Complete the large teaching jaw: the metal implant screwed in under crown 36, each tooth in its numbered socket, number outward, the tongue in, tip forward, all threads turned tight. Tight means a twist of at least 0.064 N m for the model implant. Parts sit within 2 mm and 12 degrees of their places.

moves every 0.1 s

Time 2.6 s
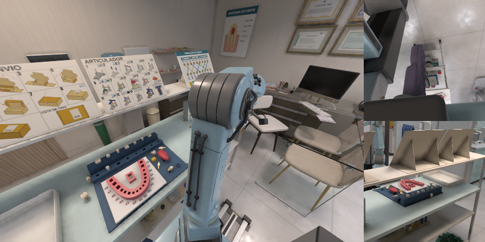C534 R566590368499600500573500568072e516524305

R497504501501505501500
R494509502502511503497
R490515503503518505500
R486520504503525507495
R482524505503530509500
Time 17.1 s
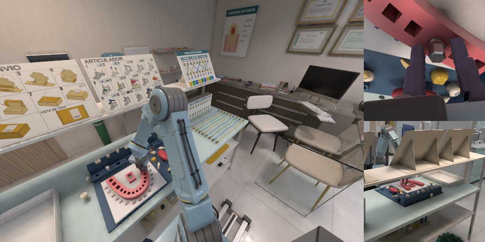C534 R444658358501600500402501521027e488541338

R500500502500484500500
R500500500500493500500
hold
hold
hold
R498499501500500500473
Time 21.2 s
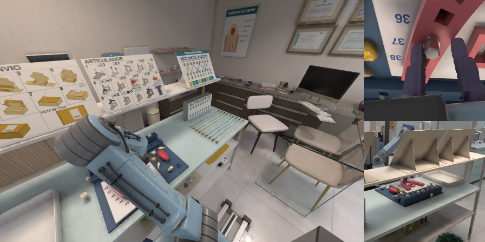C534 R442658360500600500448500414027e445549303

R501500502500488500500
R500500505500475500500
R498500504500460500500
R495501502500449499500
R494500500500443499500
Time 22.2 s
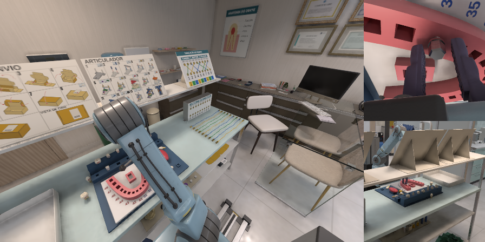C534 R439658360500600500590500457027e460542316

R499500494499443500500
R500500493499443499500
R501500493500443500500
R503500495500443500500
R504500496500443500500
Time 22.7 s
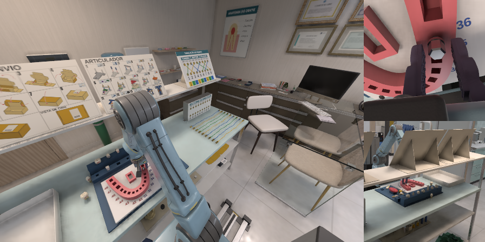C534 R439658357500600500579500561027e469540322

R505501496500444500500
R506500497500444500500
R506500498500443500500
R506500500500443500500
R506500501500443500500
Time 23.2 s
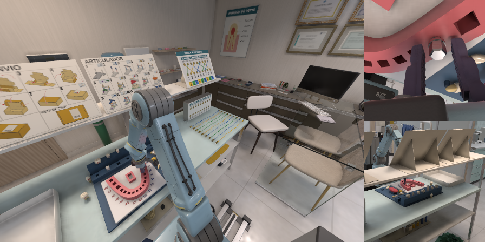C534 R442658355500600500483500599027e478539329

R506500502500443500500
R505501503500443500500
R504501505499443500500e514504514
R503500506499445500500e514505514
R501500505500456500500e513504512
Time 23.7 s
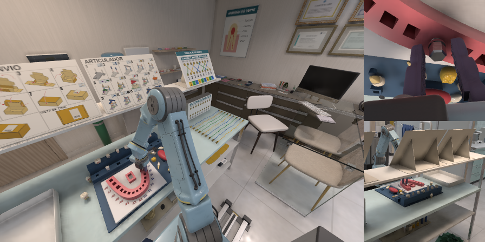C534 R444658357500600500409500541027e487541336

R501500503500468500500
R500500501500483500500
hold
R500500500
hold
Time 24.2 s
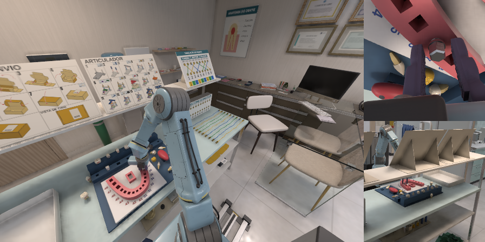C534 R445658358500600500400500502027e490542339

R500500500500500500473
R497500500
R495500500500502500500
R498500500500513500500
R500500499500525500500
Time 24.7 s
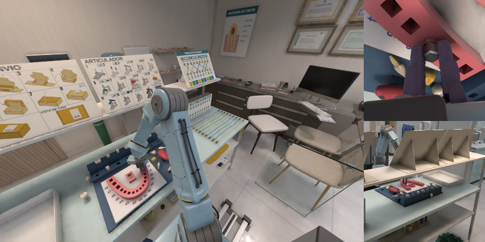C534 R443658358500600500401500515014e488542339

R500500498500540500500
R499500498500552500500
R499500498500557500500
R499500498500558500500
R498500499500558500500
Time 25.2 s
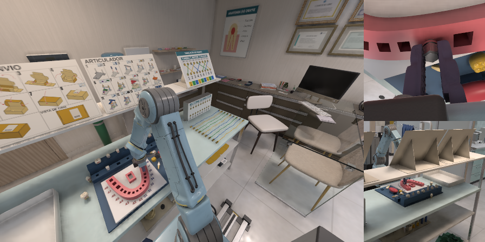C534 R442658357500600500458500591014e481540332

R498500499500557500500
R498500500500557500500
R498499500500557500500
R498499501500558500500
R499499501500558500500
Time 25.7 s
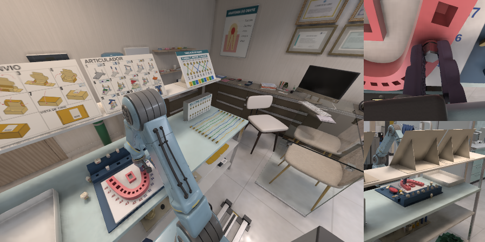C534 R440658357500600500561500579014e472539325

R499499502500557500500
R499499502500558500500
R500499502500557500500
R500499502500557500500
R501499502500557500500
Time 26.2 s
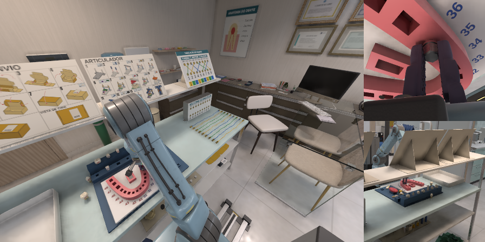C534 R440658359500600500600500493014e463541318

R501499502500558500500
R502499502500558500500
R502499502501557501500
R502499502501558500500
R503498501500557500500
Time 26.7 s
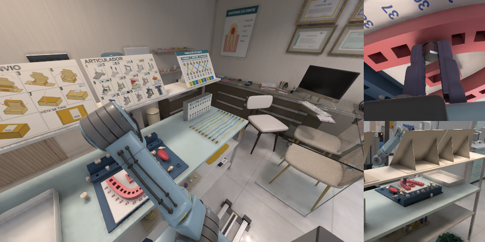C534 R441659360501600500529499404014e454544311

R503498501501557501500
R503498500501554501500
R502498500501544501500
R501498500501532501500
R501498501501517500500
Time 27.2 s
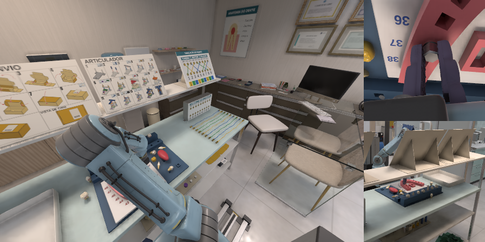C534 R442659360500600500450500414014e445549304

R500498501
hold
hold
R500500500500500500500
hold
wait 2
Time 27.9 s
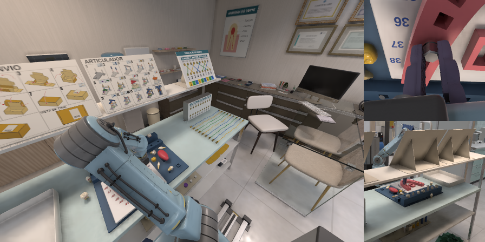C534 R442659360500600500448500415014e444549303

R500500500500499500513
hold
R500500500500500500500
hold
R500500501500495500500
